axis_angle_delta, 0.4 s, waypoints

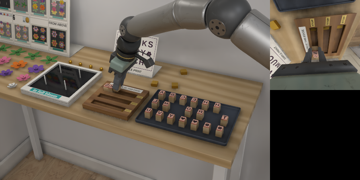R 754 -172 51, 29 0 -96, 1 100 0, 21. Base. Camera 204 720 705, 40 -74 -55, -89 -45 -4

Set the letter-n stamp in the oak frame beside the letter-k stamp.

position: 0.1 0.0 -1.2; gripper: 0.0
base: 0.0 0.0 0.0
